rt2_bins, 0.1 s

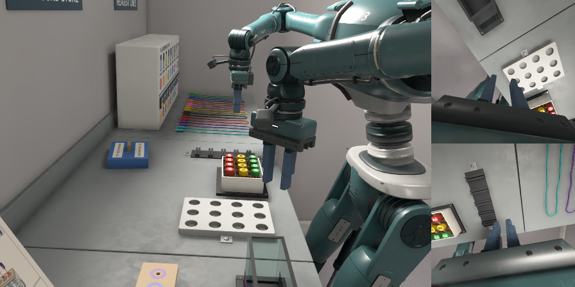R 343 -267 139, -1 0 -100, -1 -100 0, 13. L 304 271 138, 0 0 -100, 71 -71 0, 30. Base. Camera 440 929 426, -3 -95 -32, -100 1 5

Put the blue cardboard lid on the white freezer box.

0 128 128 128 128 128 128 224 128 128 128 128 128 128 187 132 127 136
